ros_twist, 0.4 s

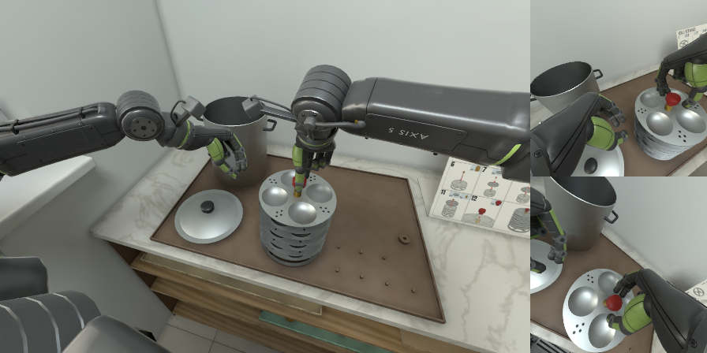R 454 104 1104, -18 -3 -98, 98 13 -18, 40, tips 15 19 124, 24 74 125, 6 74 125, -10 40 66, -22 40 59. L 433 251 1098, -1 -49 -87, -100 1 0, 12, tips 15 -33 125, 24 -60 125, 6 -60 125, -10 -40 66, -22 -39 59. Base. Camera 99 36 1440, 67 29 -68, 40 -92 0

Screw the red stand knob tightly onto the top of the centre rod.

right_twist: {linear: {x: -0.004, y: 0.004, z: 0.001}, angular: {x: 0.00, y: 0.01, z: 1.88}}
right_gripper: {position: 0.040}
right_thumb: {thumb_x: 0.000, thumb_y: 0.000, thumb_z: 0.000}
right_index: {index_x: 0.000, index_y: 0.000, index_z: 0.000}
right_middle: {middle_x: 0.000, middle_y: 0.000, middle_z: 0.000}
right_ring: {ring_x: 0.000, ring_y: 0.000, ring_z: 0.000}
right_little: {little_x: 0.000, little_y: 0.000, little_z: 0.000}
left_twist: {linear: {x: 0.000, y: 0.000, z: 0.000}, angular: {x: 0.00, y: 0.00, z: 0.00}}
left_gripper: {position: 0.013}
left_thumb: {thumb_x: 0.000, thumb_y: 0.000, thumb_z: 0.000}
left_index: {index_x: 0.000, index_y: 0.000, index_z: 0.000}
left_middle: {middle_x: 0.000, middle_y: 0.000, middle_z: 0.000}
left_ring: {ring_x: 0.000, ring_y: 0.000, ring_z: 0.000}
left_little: {little_x: 0.000, little_y: 0.000, little_z: 0.000}
cmd_vel: {linear: {x: 0.000, y: 0.000}, angular: {z: 0.000}}
